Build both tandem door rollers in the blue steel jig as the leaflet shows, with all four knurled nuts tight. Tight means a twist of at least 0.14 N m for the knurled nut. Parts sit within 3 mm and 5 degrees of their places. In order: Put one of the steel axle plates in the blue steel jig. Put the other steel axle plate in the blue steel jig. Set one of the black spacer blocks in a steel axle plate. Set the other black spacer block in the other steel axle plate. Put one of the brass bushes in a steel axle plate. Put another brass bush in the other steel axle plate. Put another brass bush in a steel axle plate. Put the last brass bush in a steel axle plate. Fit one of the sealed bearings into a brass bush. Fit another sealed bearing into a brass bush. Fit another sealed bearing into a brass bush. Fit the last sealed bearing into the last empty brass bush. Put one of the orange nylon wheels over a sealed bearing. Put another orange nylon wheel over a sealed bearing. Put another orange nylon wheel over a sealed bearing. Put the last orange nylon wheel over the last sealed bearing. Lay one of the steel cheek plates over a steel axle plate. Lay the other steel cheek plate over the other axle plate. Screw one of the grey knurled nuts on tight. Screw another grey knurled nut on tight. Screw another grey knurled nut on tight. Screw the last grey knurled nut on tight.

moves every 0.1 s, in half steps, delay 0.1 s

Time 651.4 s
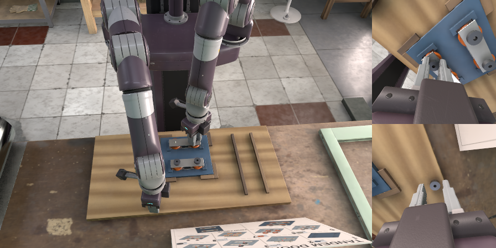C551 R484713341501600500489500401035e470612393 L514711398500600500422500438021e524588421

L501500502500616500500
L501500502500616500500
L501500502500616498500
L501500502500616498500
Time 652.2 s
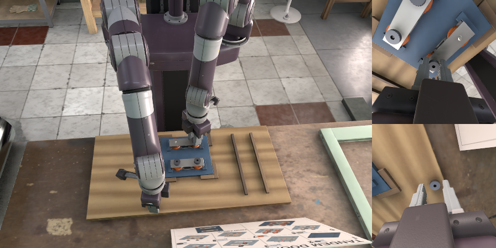C551 R484713341501600500489500401035e470612393 L514711398500600500453500588021e524588421

L501500502500618500500
L501498502500476500500
L500498502
hold
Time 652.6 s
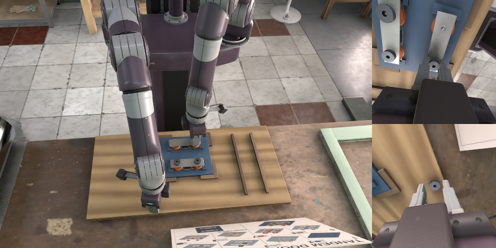C551 R484713341501600500489500401035e470612393 L514711398500600500475500597020e524588421

hold
hold
L500498502500534500500
L500498502500568500500
L500498502500570500500
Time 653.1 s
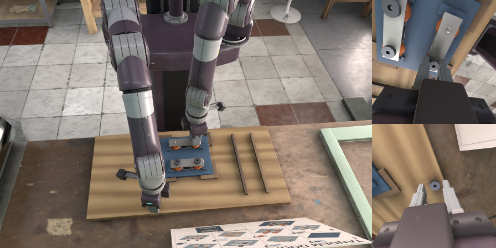C551 R484713341501600500489500401035e470612393 L514711398500600500483500598020e523588421

L501498502500560500500
L501498504500546500500
L501498504500534500500
L499498504500524500500
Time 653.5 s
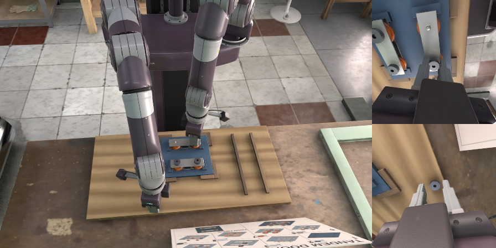C551 R484713341501600500489500401035e470612393 L514711398500600500527500596020e523588421

L499498504500516500500
L501498502500510500500
hold
hold
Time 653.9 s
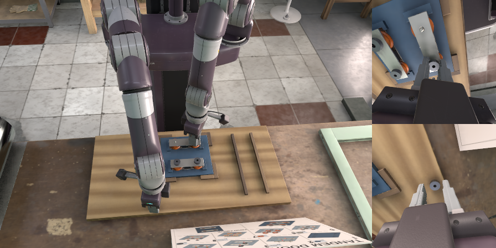C551 R484713341501600500489500401035e470612393 L514711398500600500539500592021e523588421

R500512502 L500498502500500500510
R498524500 L500498502500500500509
R498518500 L500498502
hold
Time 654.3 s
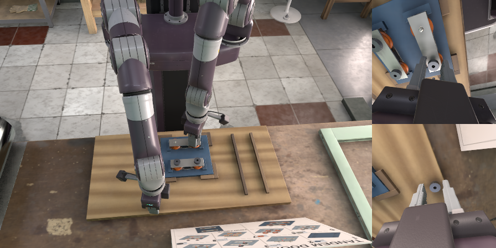C551 R484716341501600500489501401035e470615393 L514711398500600500539500592030e523588421

hold
R501498502500500500464
hold
hold
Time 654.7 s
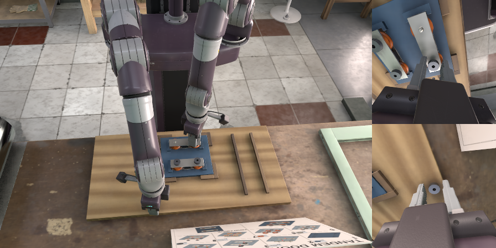C551 R484717341501600501489501401030e470615393 L514711398500600500539500592030e523588421

R500498502
hold
hold
R500472502 L508474502
R502444509500496500500 L520452501500498500500
